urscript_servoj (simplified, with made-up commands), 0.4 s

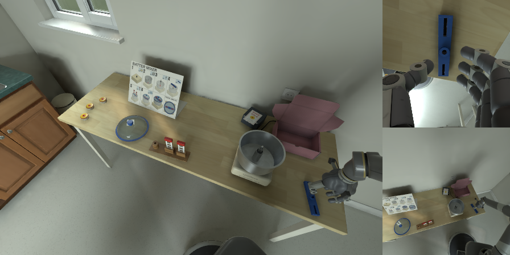R joints 24 51 34 101 -57 48 74, 623 2 98, 3 -4 -100, 62 -79 5, 45, tips 0 -36 176, 30 34 178, 0 33 178, -30 33 178. Torso joints 885. Base. Head 48 51. Camera -9 213 909, 42 47 -78, 74 -67 0
servoj([0.4245, 0.8859, 0.5887, 1.7602, -1.0026, 0.8314, 1.2953])
rq_move(179)
set_thumb([0.000, -0.036, 0.176])
set_index([0.030, 0.034, 0.178])
set_middle([0.000, 0.033, 0.178])
set_ring([-0.030, 0.033, 0.178])
set_torso([0.885])
set_base([0.000, 0.000, 0.0000])
set_head([0.8363, 0.8898])

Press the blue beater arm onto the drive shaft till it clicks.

servoj([0.3756, 0.9908, 0.5258, 1.7234, -1.0492, 0.7455, 1.3744])
set_thumb([0.000, -0.035, 0.176])
set_ring([-0.030, 0.034, 0.178])
